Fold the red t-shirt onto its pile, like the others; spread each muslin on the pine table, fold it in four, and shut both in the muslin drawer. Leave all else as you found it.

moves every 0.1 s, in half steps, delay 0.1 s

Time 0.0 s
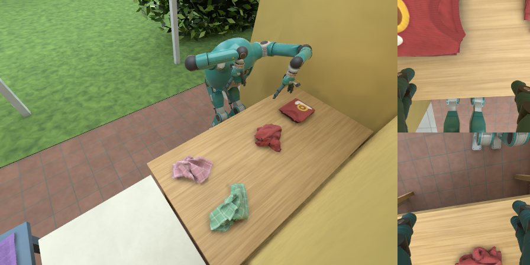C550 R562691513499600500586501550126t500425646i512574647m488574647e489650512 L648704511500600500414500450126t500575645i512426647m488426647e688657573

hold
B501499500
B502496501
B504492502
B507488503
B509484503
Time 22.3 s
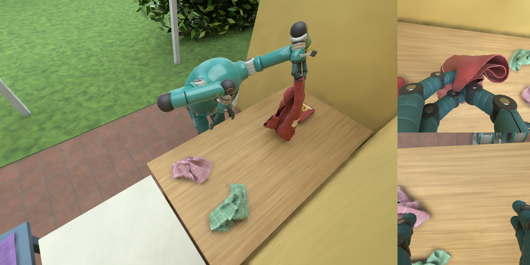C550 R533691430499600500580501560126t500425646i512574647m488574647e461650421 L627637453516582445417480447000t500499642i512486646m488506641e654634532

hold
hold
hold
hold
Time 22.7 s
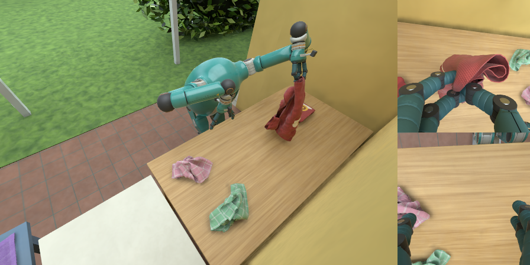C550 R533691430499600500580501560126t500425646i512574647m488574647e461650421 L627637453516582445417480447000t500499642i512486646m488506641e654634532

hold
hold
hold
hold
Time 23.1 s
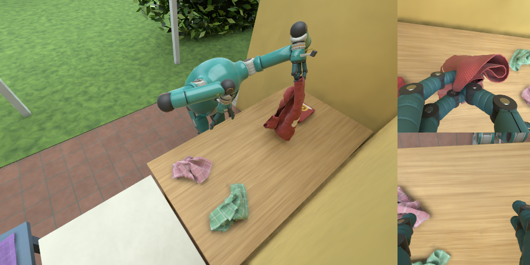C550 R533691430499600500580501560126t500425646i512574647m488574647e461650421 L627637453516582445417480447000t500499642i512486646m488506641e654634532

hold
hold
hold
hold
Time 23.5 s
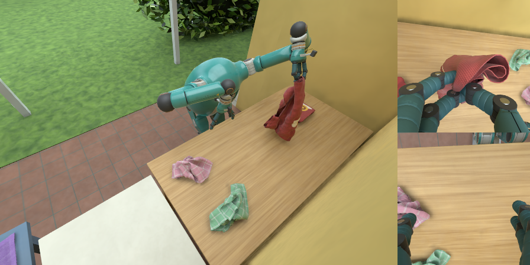C550 R533691430499600500580501560126t500425646i512574647m488574647e461650421 L627637453516582445417480447000t500499642i512486646m488506641e654634532

hold
hold
hold
hold
hold
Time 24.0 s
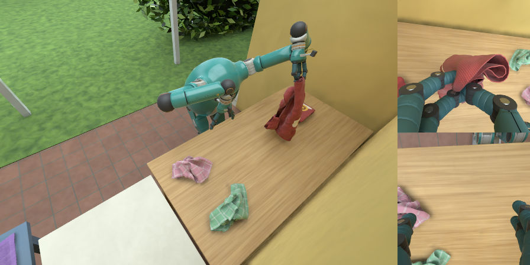C550 R533691430499600500580501560126t500425646i512574647m488574647e461650421 L627637453516582445417480447000t500499642i512486646m488506641e654634532

hold
hold
hold
hold
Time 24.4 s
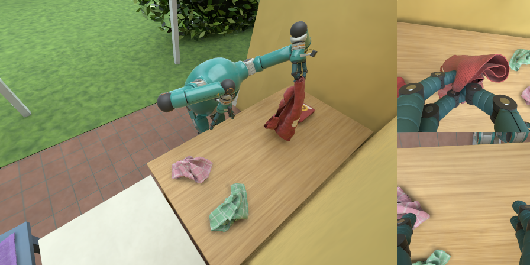C550 R533691430499600500580501560126t500425646i512574647m488574647e461650421 L627637453516582445417480447000t500499642i512486646m488506641e654634532

hold
hold
hold
hold
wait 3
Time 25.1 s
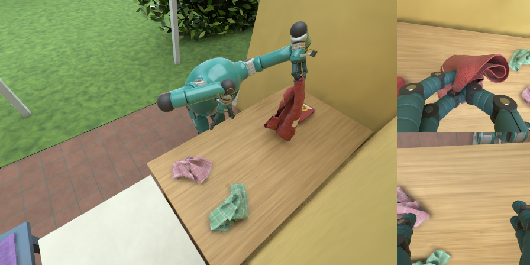C550 R533691430499600500580501560126t500425646i512574647m488574647e461650421 L627637453516582445417480447000t500499642i512486646m488506641e654634532

hold
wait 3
R514492500495494493500t500507500i500493500m500493500 L501500496499492506500
R528482498488488484500t500512500i500488500m500488500 L503498492498484512500
R532480498485484482500t500511500i500489500m500489500 L503500490498482514500
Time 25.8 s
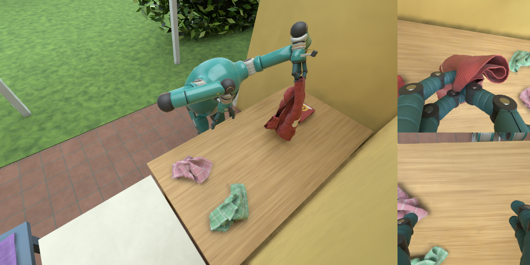C550 R535691430501600499579500562126t500427646i512572647m488572647e461650421 L627637452516582445419479445000t500499642i512486646m488506641e654634532

R532480498485484482500t500509499i500490499m500490499 L503500490496482515500m500512492
R532480498487484482500t500507500i500489500m500489500 L503500490496480515500
R532480498487484480500t500506500i500489500m500489500 L503498490498480514500
R532480498485486480500t500506500i500488500m500488500 L503498490498482512500
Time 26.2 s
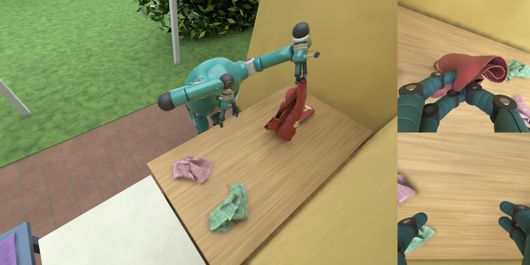C550 R543686429518598489569496572096t500442646i512555647m488555647e462649421 L628637450514583445432468434000t500498642i512486646m488506641e654634530

R532480498485486480500t500507500i500489500m500489500 L503500490498482512500
R532480498485484482500t500507500i500489500m500489500 L503500490496482515500
R532480496487484482500t500508500i500488500m500488500 L503500490496482515500
R532480498487486482500t500509500i500488500m500488500 L503500490498480514500
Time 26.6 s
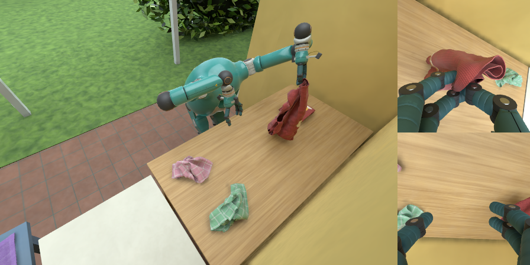C550 R550681428533592482560494580074t500450646i512541647m488541647e461649421 L629637447513583445446460426000t500498642i512486646m488506641e653634529

R530482498485486482500t500509500i500495500m500495500 L503500490498480514500
R532482498485484480500t500509500i500496500m500496500 L503500490498482514500
R532480496487484480500t500511500 L503500490498482514500
R532482496487486482500t500503499i500495499m500495499 L503500490496482515500
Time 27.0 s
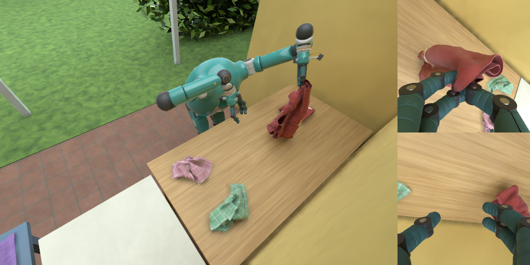C550 R557678428547586478551495586057t500459646i512533647m488533647e460649422 L629637445512583446459454421000t500498642i512486646m488506641e653634528

R532482496485486482500t500513497i500487497m500487497 L503498490496482513500
R532482498485484482500t500504499i500497499m500497499 L505498489498482512500
R532480498487484480500t500514498i500493499m500493499 L503500490498482514500
R532480496487486480500t500498501i500506501m500506501 L503500490498480514500
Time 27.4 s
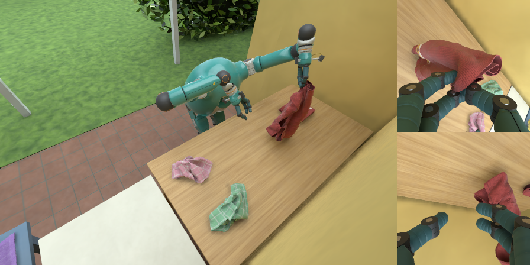C550 R565673427562574476539498592038t500470644i512525645m488525645e460650422 L630637443511583446478449417000t500498642i512486646m488506641e652634526

R532482496485486482500 L503500490498480514500
R532482496485484482500 L503498490496482515500
R532482496485484480500i500503501m500503501 L503500490496482515500
R532482496487484480500 L503500490498482514500e496496501
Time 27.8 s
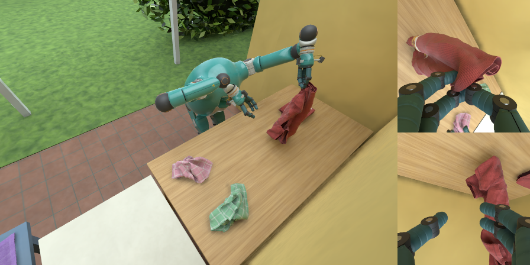C550 R573668426575562477528502596044t500469645i512530646m488530646e459651422 L631637440510583445496445416000t500498642i512486646m488506641e651634525

R532482498487484482500 L503500490498482514500
R532482496485486482500 L503498492498482512500
R534482495485486482500 L503500492498480512500
R534482495487484482500e502498500 L505500489496480515500
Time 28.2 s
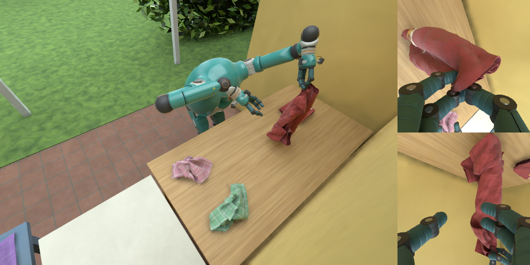C550 R580664426585548480518509598045t500469645i512531647m488531647e459653421 L631637438509583445513444418000t500498642i512486646m488506641e651633525

R532482496487484480500e502500500 L505500489496482515500
R532480496485486480500 L503500490498482514500
R532484496485486482500 L501500490498482514500
R533482493485484482500 L503500490498482514500
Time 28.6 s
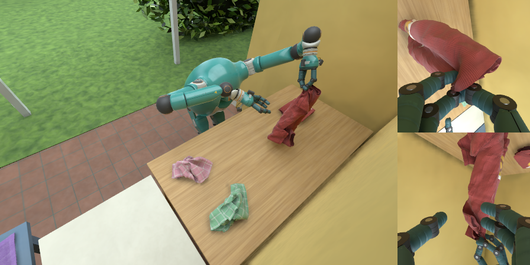C550 R587660425593534486508517598045t500469645i512531647m488531647e460653420 L632637436508583444531445422000t500498642i512486646m488506641e650634524

R533482493487484482500 L505500489498482514500
R534482495487486480500 L503500490498480514500
R534482495485486480500 L503500490496480515500
R533480493485484480500 L503498490496482515500
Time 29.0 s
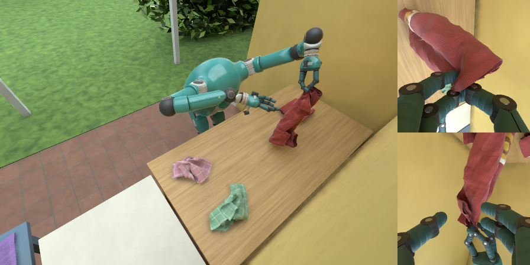C550 R595656424598519495500526597045t500469645i512531647m488531647e463654418 L633637434507582444547448429000t500498642i512486646m488506642e650634522

R532484496488486484500 L503498492498484512500
R518490498492492489500 L501500494499490506500
R506496499 L500500498498496502500
hold
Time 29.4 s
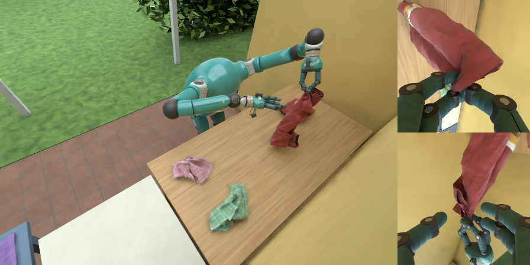C550 R600653424600509502495534594045t500469645i512531647m488531647e468656415 L633637432506582443557450435000t500498642i512486646m488506642e649634522

L500500502500500500500
L500500500
hold
hold
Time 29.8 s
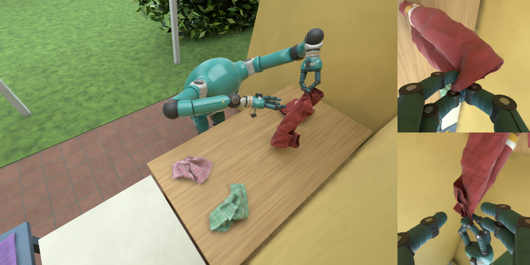C550 R600653424600508502495534594045t500469645i512531647m488531647e468656415 L633637432506582443558450435000t500498642i512486646m488506642e649634522

hold
hold
hold
hold
hold
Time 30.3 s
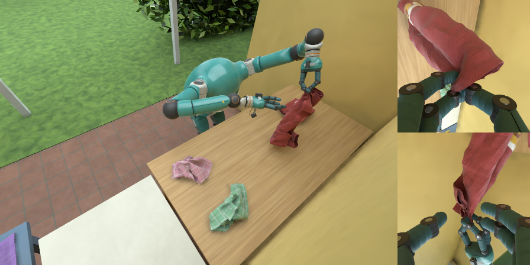C550 R600653424600509502495534594045t500469645i512531647m488531647e468656415 L633637432506582443558450435000t500498642i512486646m488506642e649634522

hold
hold
hold
hold
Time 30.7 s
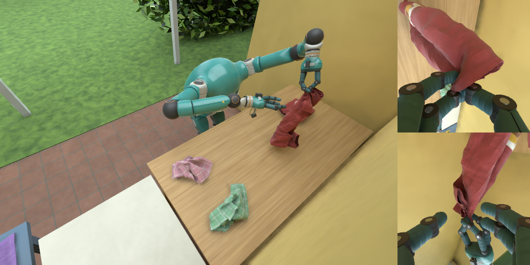C550 R600653424600509502495534594045t500469645i512531647m488531647e468656415 L633637432506582443558450435000t500498642i512486646m488506642e649634522

hold
hold
hold
hold
hold
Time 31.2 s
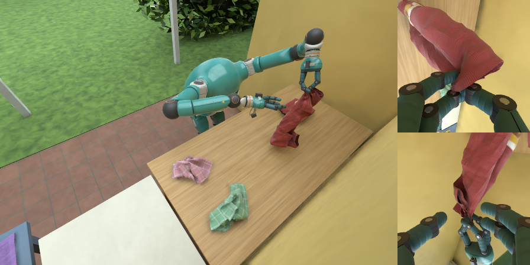C550 R600653424600509502495534594045t500469645i512531647m488531647e468656415 L633637432506582443558450435000t500498642i512486646m488506642e649634522

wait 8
R516502496496498499500i500499500m500499500
R531504492491498495500t500508499i500493499m500493499
R539506489489498493500t500503501i500497500m500497500
R537506489489498493500t500510498i500492498m500492498
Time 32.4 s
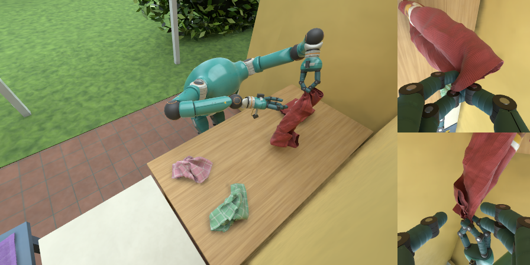C550 R603653423600507503495537593042t500470645i512529647m488529647e471657413 L633637432506582443558450435000t500498642i512486646m488506642e649634522

R537504489489498493500t500498500i500501500m500501500
R537504489489498493500
R537504489489498491500t500495501
R537506489489498493500t500498501
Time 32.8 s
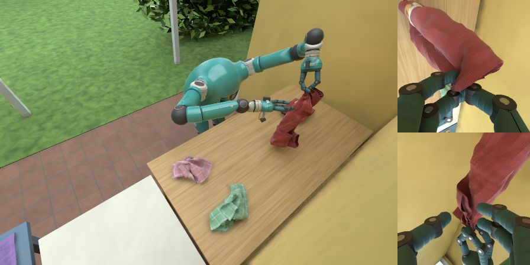C550 R612654421600502504495544590036t500473645i512526646m488526646e479661409 L633637432506582443558450435000t500498642i512486646m488506642e649634522

R537506489491498493500
R533506489491498493500
R519504493493500495500
hold
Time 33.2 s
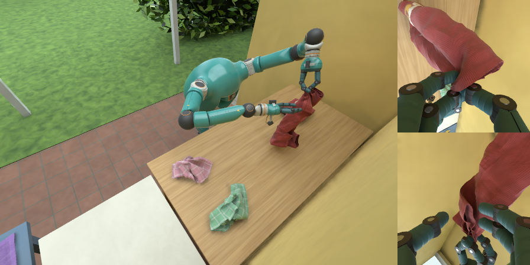C550 R619655419600498506496550586039t500471646i512528646m488528646e487666407 L633637432506582443558450435000t500498642i512486646m488506642e649634522

R500498500
hold
hold
hold
hold
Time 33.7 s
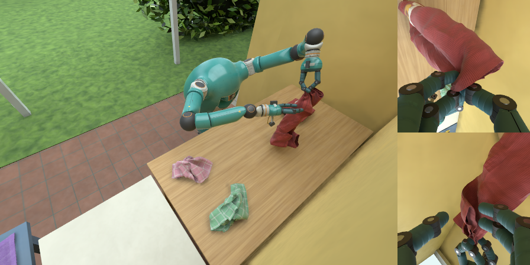C550 R620655418600496505497552585039t500471646i512528646m488528646e488668406 L633637432506582443558450435000t500498642i512486646m488506642e649634522

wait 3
R510500501
R523500503
R529498502
R527498502
R525498503500500502500
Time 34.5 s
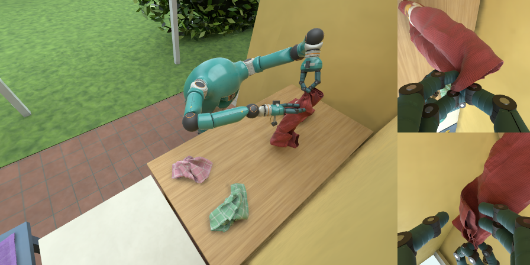C550 R624655419600496506497552585039t500471646i512528646m488528646e492668406 L633637432506582443558450435000t500498642i512486646m488506642e649634522

R525498503
R527496502
R524498501
R514500500
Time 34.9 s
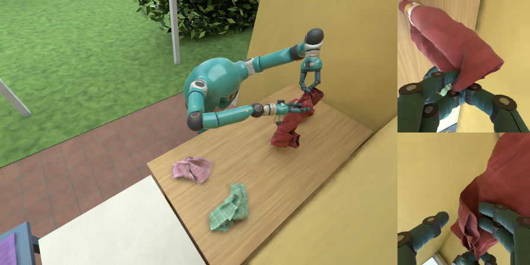C550 R630655419600497506497552585039t500471646i512528646m488528646e498667406 L633637432506582443558450435000t500498642i512486646m488506642e649634522

R504500499
hold
hold
Rt500503500i500498500m500498500
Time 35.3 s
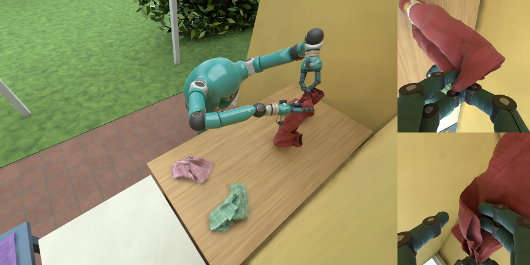C550 R632655419600497505497552585039t500471646i512528646m488528646e500667406 L633637432506582443558450435000t500498642i512486646m488506642e649634522

Rt500505500i500496500m500496500
Rt500505500i500496500m500496500
Rt500505500i500496500m500496500
Rt500505500i500496500m500496500
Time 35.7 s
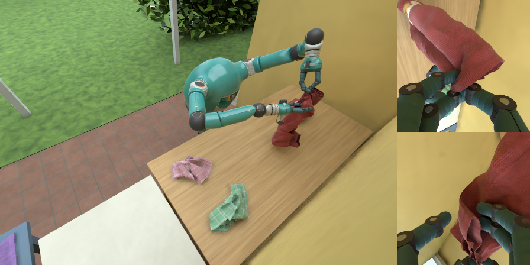C550 R632655420600497506497552585032t500475646i512525646m488525646e500667406 L633637432506582443558450435000t500498642i512486646m488506642e649634522

Rt500505500i500496500m500496500
Rt500505500i500496500m500496500
Rt500505500i500496500m500496500
Rt500505500i500496500m500496500
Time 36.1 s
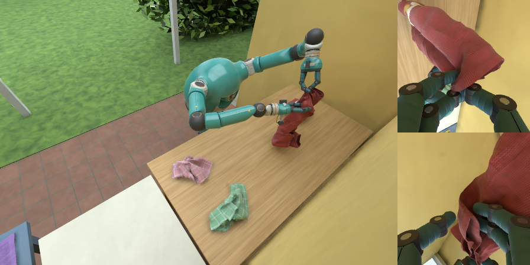C550 R632655420600497506497552585023t500480646i512521646m488521646e500667406 L633637432506582443558450435000t500498642i512486646m488506642e649634522

Rt500505500i500496500m500496500
Rt500505500i500496500m500496500
Rt500505500i500496500m500496500
Rt500505500i500496500m500496500
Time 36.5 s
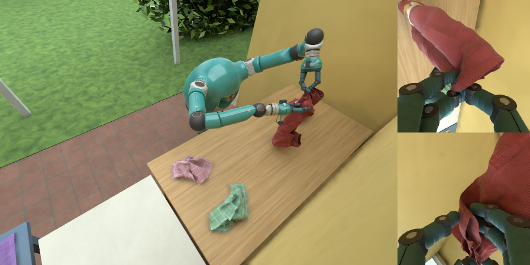C550 R632655419600497505497552585011t500487646i512516646m488516646e500667406 L633637432506582443558450435000t500498642i512486646m488506642e649634522

Rt500505500i500496500m500496500
Rt500505500i500496500m500496500
Rt500505500i500496500m500496500
Rt500505500i500496500m500496500
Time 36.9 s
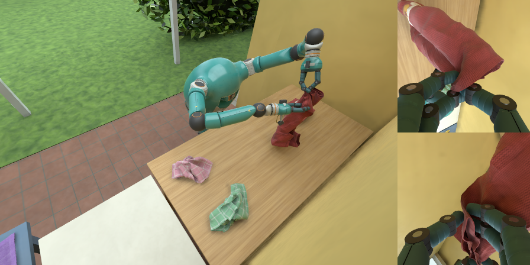C550 R632655419600497505497552585002t500493646i512512646m488512646e500667406 L633637432506582443558450435000t500498642i512486646m488506642e649634522

Ri500495500m500495500
Rt500504499i500494500m500495500
Rt500503499m500494500
Ri500492499m500493499
Ri500492499m500492499
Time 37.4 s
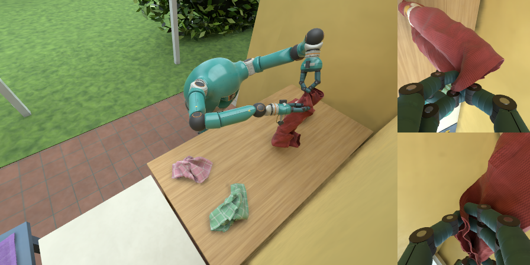C550 R632655419600497506497552585000t500494647i512508648m488507648e500667406 L633637432506582443558450435000t500498642i512486646m488506642e649634522

Rt500514493i500489495m500490495
Rt500526485i500480490m500481490
Rt500536475i500472483m500473483
hold
hold
hold
Rm500475485
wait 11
Lt500480486i500522490m500510494
Lt500497495i500509495m500494500
Lt500521502i500490500m500474504
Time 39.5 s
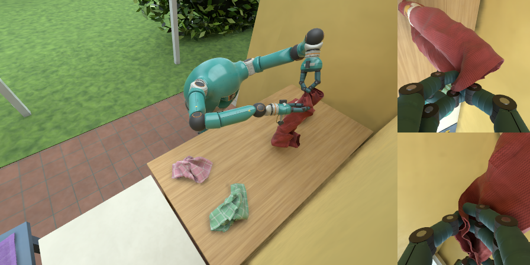C550 R632655419600497506497552585000t500495647i512507648m488504647e500667406 L633637432506582443558450435000t500498642i512486646m488506642e649634522

Lt500534504i500481501m500468505
Lt500536504i500479501
Li500487501m500474504
Lt500508500i500495500
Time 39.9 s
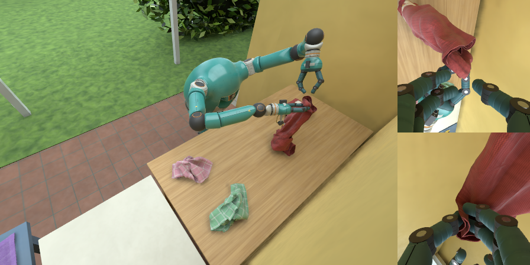C550 R632655419600497505497552585000t500495647i512507648m488504647e500667406 L633637432506582443558450435034t500526645i512471646m488480646e649634522

hold
hold
hold
hold
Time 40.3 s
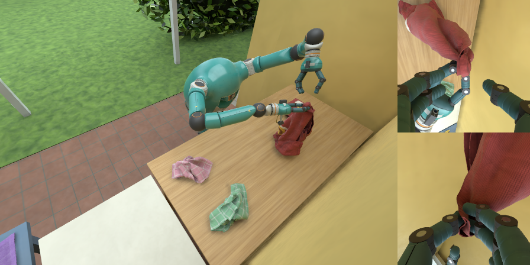C550 R632655419600497505497552585000t500495647i512507648m488504647e500667406 L633637432506582443558450435051t500534645i512467646m488467647e649634522

hold
hold
hold
hold
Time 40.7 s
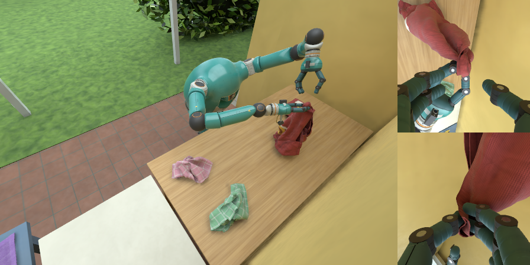C550 R632655419600497505497552585000t500495647i512507648m488504647e500667406 L633637432506582443558450435051t500534645i512467646m488467647e649634522

hold
R496496499 L504484514
R491494495 L506466529
R489490495 L507460535
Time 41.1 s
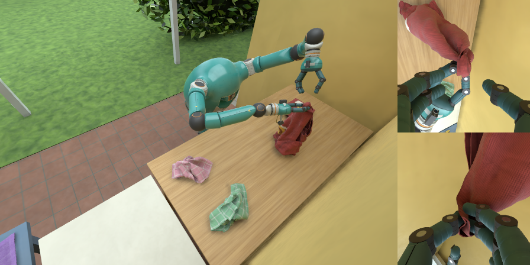C550 R631654419600497505497552585000t500495647i512507648m488504647e500667406 L633636433506582443558450435051t500534645i512467646m488467647e649633522

R489488495 L509468533
R489486495502498502500 L510478529500498502500
R489486495503498504500 L510488529499498506500
R490482497505498509500 L510496527495496511500
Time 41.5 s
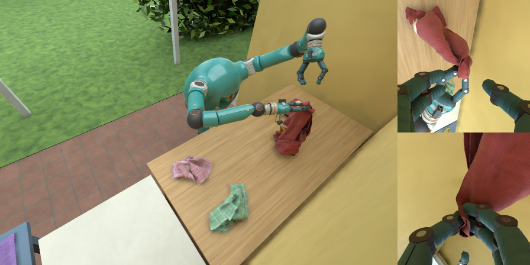C550 R629652418600498506496552586000t500495647i512507648m488504647e497663406 L635629440506582443558450436051t500534645i512467646m488467647e649631526

R490482499508498515500 L509500523494494515500
R492480499510498515500 L509500521496492517500
R491480495510500511500 L509500519496494515500
R491482495508500511500 L506502515496494513500
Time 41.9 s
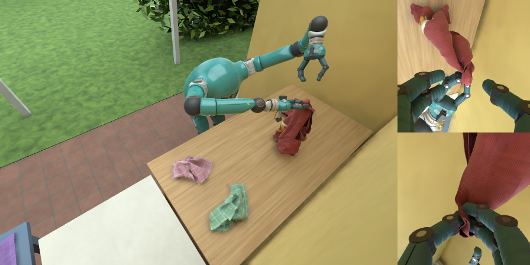C550 R627649418600506508490546588000t500495647i512507648m488504647e494644413 L637628445501580440566454440051t500534645i512467646m488467647e654633531

R489482493508498511500e502418554 L506502513496494513500
R487478496506498511500e499448538 L506502515496494513500
R490482497506500511500e497476521 L506502515496496513500
R492480499508500511500e495490509 L506504513496496513500
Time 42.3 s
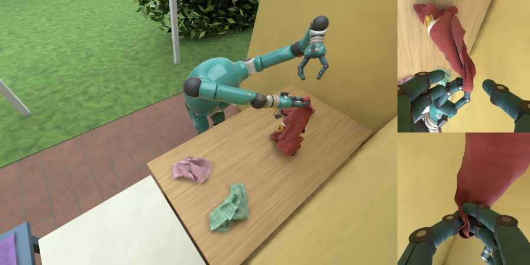C550 R625644417599513509486541590000t500495647i512507648m488504647e493628424 L638629449496577437572459445051t500534645i512467646m488467647e657635536

R492476497510498511500e494498503 L506504515496494515500
R489474495510498513500e496500501 L506504517496494515500
R489474495510500515500e498500500 L508506517494494515500
R487466494510500515500e500496502 L509508519494492517500
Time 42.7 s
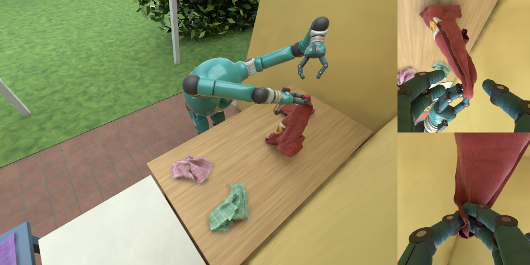C550 R623640416597520511482535592000t500495647i512507648m488504647e492627425 L639629452491575434578464449051t500534645i512467646m488467647e660639541

R485460494510498517500e505494505 L511512521493492519500
R483454496513498518500e509492507 L511514521493492521500
R483452496513498518500e515490506 L511516521493492521500
R481448495512498516500e519488507 L511520519493492521500
